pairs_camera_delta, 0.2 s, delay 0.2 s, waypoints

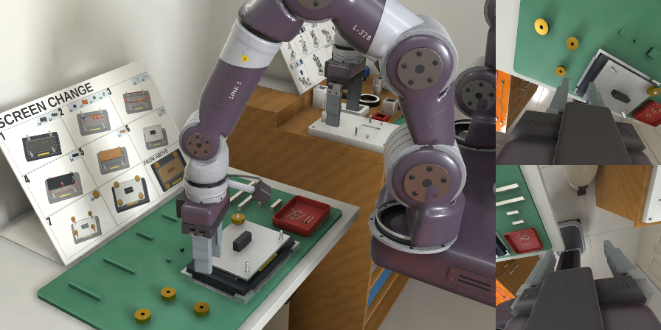R 212 -117 1306, -1 88 47, 54 -39 75, 94. L -66 153 973, -1 88 47, 28 -45 85, 36. Base. Camera 682, 1 -88 -47

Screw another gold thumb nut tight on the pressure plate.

R: position x=+0 y=+0 z=+0 rotation rx=+0.0 ry=+0.0 rz=+0.0 | L: position x=-10 y=+36 z=-26 rotation rx=+0.0 ry=-25.1 rz=-13.0 | base forward=+0 left=+0 turn_left=+0.0
